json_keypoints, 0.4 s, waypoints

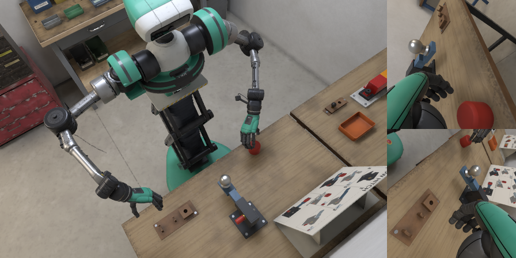R 444 -407 1080, 36 -20 -91, 1 98 -21, 67, tips 14 6 124, 21 88 125, 4 87 125, -13 88 121, -27 88 110. L 381 163 948, 37 11 -92, -29 96 0, 75, tips 15 -2 124, 21 -91 125, 4 -92 125, -13 -92 122, -27 -90 109. Base. Camera 922 -332 2166, -52 21 -83, 53 84 -13
{"right": {"points": [401.6, -382.9, 1189.4, 443.9, -449.0, 1088.8, 445.1, -364.1, 1071.0], "thumb": [14.4, 5.7, 124.0], "index": [21.0, 87.7, 125.1], "middle": [4.1, 87.3, 125.3], "ring": [-12.7, 87.7, 121.4], "little": [-26.8, 87.8, 109.6]}, "left": {"points": [335.9, 149.6, 1058.9, 366.7, 208.3, 948.2, 394.4, 117.9, 948.4], "thumb": [14.7, -1.9, 124.0], "index": [20.8, -91.1, 125.0], "middle": [3.9, -91.7, 125.0], "ring": [-12.5, -92.2, 121.5], "little": [-27.1, -89.7, 109.0]}, "base": [0.0, 0.0, 0.000]}

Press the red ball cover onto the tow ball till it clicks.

{"right": {"points": [395.1, -417.8, 1169.5, 440.6, -482.2, 1069.1, 440.7, -396.7, 1052.1], "thumb": [14.4, 5.8, 124.0], "index": [21.7, 88.0, 125.7], "middle": [4.1, 87.7, 124.5], "ring": [-12.7, 87.9, 121.4], "little": [-27.2, 89.9, 109.5]}, "left": {"points": [336.0, 150.2, 1058.7, 366.7, 208.7, 948.0, 394.6, 118.5, 948.3], "middle": [3.9, -91.6, 124.9], "ring": [-12.5, -92.1, 121.6], "little": [-27.5, -93.7, 107.2]}}
